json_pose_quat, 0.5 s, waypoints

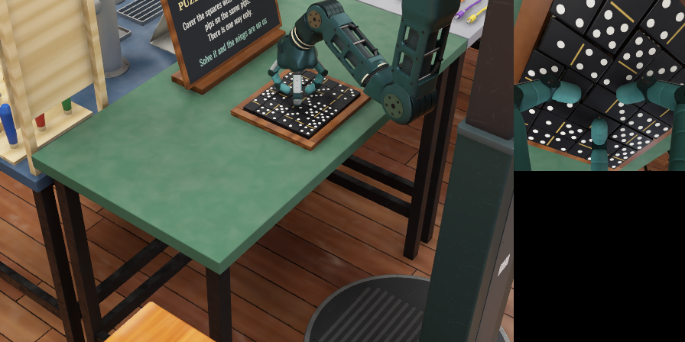R 404 -53 22, -4 -1 -100, -99 -9 4, 41, tips 0 -30 136, 25 14 137, -25 14 137. Base. Camera -542 1294 1168, 48 -60 -64, -78 -62 0
{"arm": {"position": [0.404, -0.053, 0.022], "rotation": [0.016, 0.739, -0.674, -0.012], "gripper": 0.041, "thumb": [0.000, -0.030, 0.136], "index": [0.025, 0.014, 0.137], "middle": [-0.025, 0.014, 0.137]}, "base": [0.000, 0.000, 0.000]}

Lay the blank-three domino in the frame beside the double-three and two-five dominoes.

{"arm": {"position": [0.404, -0.053, 0.037], "gripper": 0.045, "thumb": [0.000, -0.031, 0.137], "index": [0.027, 0.016, 0.137], "middle": [-0.027, 0.016, 0.137]}, "base": [0.000, 0.000, 0.001]}
